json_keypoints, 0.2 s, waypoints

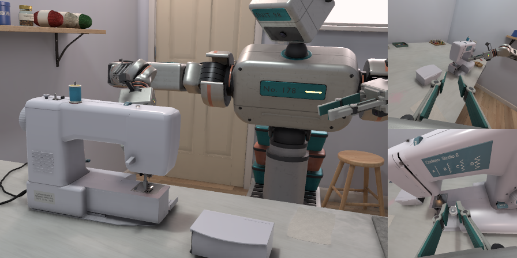R 605 -392 163, 75 22 -62, 18 -98 -13, 22. L 522 105 282, 47 -84 -27, -86 -50 6, 34. Camera 1520 37 452, -94 -26 -24, -28 96 4
{"right": {"points": [514.7, -417.9, 237.1, 601.4, -371.1, 165.5, 609.0, -412.1, 160.2]}, "left": {"points": [465.5, 205.8, 314.2, 498.3, 91.4, 283.2, 545.2, 118.5, 279.9]}}

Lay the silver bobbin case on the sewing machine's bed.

{"right": {"points": [505.3, -453.7, 207.8, 599.0, -424.5, 138.0, 602.7, -444.1, 137.6]}, "left": {"points": [465.3, 205.9, 314.4, 498.2, 91.5, 283.3, 545.0, 118.7, 280.1]}}
